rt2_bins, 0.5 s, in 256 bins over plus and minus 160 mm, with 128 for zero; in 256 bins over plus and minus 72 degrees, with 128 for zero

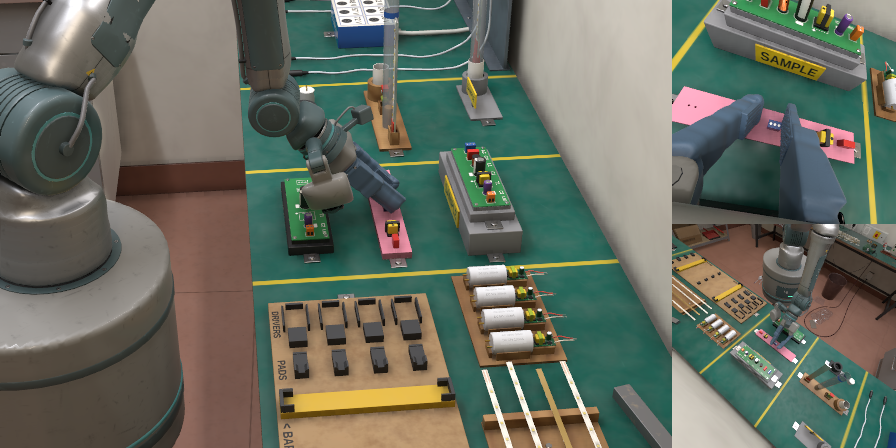R 568 -99 833, 54 -47 -70, -65 -76 1, 27. Camera -552 -1065 1734, 60 59 -54, 69 -72 0

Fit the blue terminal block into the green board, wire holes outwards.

0 128 128 128 128 128 128 230
